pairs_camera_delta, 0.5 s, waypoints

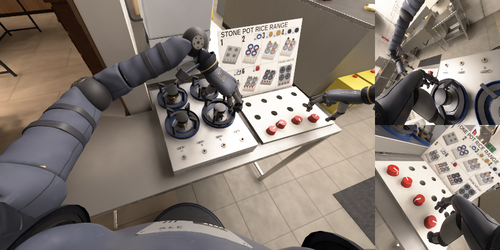R 544 -48 604, 0 58 81, -62 -64 46, 57, tips 15 11 124, 24 83 125, 7 82 126, -10 40 66, -21 39 59. L 115 -73 529, 7 49 87, -85 -43 31, 96, tips 15 16 120, 21 -94 128, 4 -114 124, -12 -100 122, -28 -99 105. Base. Camera 525, 0 -58 -82

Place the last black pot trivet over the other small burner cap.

R: position x=+0 y=+0 z=-1 grip=+1 thumb thumb_x=+0 thumb_y=-1 thumb_z=+0 index index_x=+0 index_y=+0 index_z=+0 middle middle_x=+0 middle_y=+1 middle_z=+0 little little_x=-1 little_y=+0 little_z=+0 | L: position x=+1 y=+4 z=+10 rotation rx=-6.1 ry=-2.7 rz=+2.4 grip=-7 thumb thumb_x=-3 thumb_y=-6 thumb_z=+1 index index_x=+0 index_y=+0 index_z=+0 middle middle_x=+1 middle_y=+18 middle_z=+3 ring ring_x=+0 ring_y=+0 ring_z=+0 little little_x=+0 little_y=+0 little_z=+0 | base forward=+0 left=+0 turn_left=+0.0
